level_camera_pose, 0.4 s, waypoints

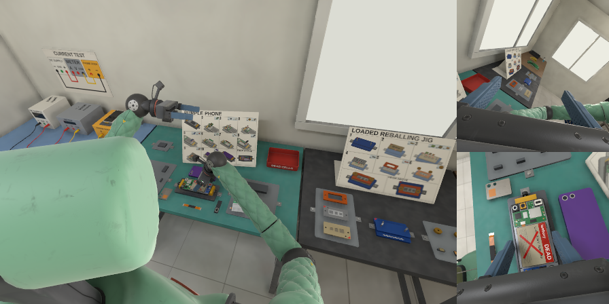R -182 860 729, -50 85 15, 29 0 96, 68. L -149 450 723, 99 12 -11, -6 -33 -94, 110. Base. Camera 916, -3 67 74, 100 4 0
R454715432450585515529500596068 L463613431599512489494467406110 B500500500

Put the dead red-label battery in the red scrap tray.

R454717432450585515529500596068
